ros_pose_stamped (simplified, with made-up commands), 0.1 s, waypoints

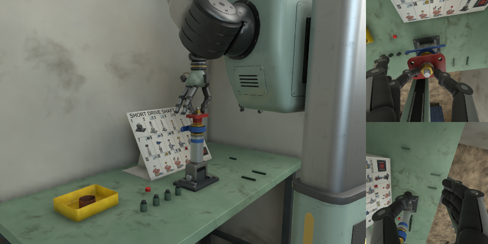R 457 -309 279, 0 0 -100, -85 -53 0, 63, tips 0 -41 144, 23 40 146, 0 40 146, -23 39 147. L 447 -10 295, -1 0 -100, 7 -100 0, 27, tips 0 23 144, 23 -83 143, 0 -22 147, -23 -85 142. Base. Camera -437 635 423, 83 -54 -16, -55 -84 0
right_pose: {position: {x: 0.4570, y: -0.3088, z: 0.2792}, orientation: {x: -0.873, y: 0.487, z: -0.001, w: 0.002}}
right_gripper: {position: 0.0631}
right_thumb: {thumb_x: 0.0000, thumb_y: -0.0412, thumb_z: 0.1445}
right_index: {index_x: 0.0230, index_y: 0.0395, index_z: 0.1463}
right_middle: {middle_x: 0.0000, middle_y: 0.0395, middle_z: 0.1464}
right_ring: {ring_x: -0.0230, ring_y: 0.0394, ring_z: 0.1466}
left_pose: {position: {x: 0.4473, y: -0.0101, z: 0.2946}, orientation: {x: -0.999, y: -0.035, z: 0.003, w: 0.001}}
left_gripper: {position: 0.0271}
left_thumb: {thumb_x: 0.0000, thumb_y: 0.0228, thumb_z: 0.1443}
left_index: {index_x: 0.0230, index_y: -0.0827, index_z: 0.1432}
left_middle: {middle_x: 0.0000, middle_y: -0.0220, middle_z: 0.1467}
left_ring: {ring_x: -0.0230, ring_y: -0.0846, ring_z: 0.1423}
base: {forward: 0.0000, left: 0.0000, turn_left: 0.000}

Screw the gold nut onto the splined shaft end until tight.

right_pose: {position: {x: 0.4573, y: -0.3080, z: 0.2793}, orientation: {x: -0.872, y: 0.489, z: 0.001, w: 0.003}}
right_gripper: {position: 0.0637}
right_thumb: {thumb_x: 0.0000, thumb_y: -0.0417, thumb_z: 0.1445}
right_index: {index_x: 0.0230, index_y: 0.0399, index_z: 0.1464}
right_middle: {middle_x: 0.0000, middle_y: 0.0399, middle_z: 0.1465}
right_ring: {ring_x: -0.0230, ring_y: 0.0398, ring_z: 0.1466}
left_pose: {position: {x: 0.4504, y: -0.0099, z: 0.2949}, orientation: {x: -0.938, y: -0.345, z: 0.000, w: 0.003}}
left_gripper: {position: 0.0286}
left_thumb: {thumb_x: 0.0000, thumb_y: 0.0222, thumb_z: 0.1444}
left_index: {index_x: 0.0230, index_y: -0.1006, index_z: 0.1307}
left_middle: {middle_x: 0.0000, middle_y: -0.0223, middle_z: 0.1467}
left_ring: {ring_x: -0.0230, ring_y: -0.1014, ring_z: 0.1303}
base: {forward: -0.0001, left: 0.0000, turn_left: 0.000}
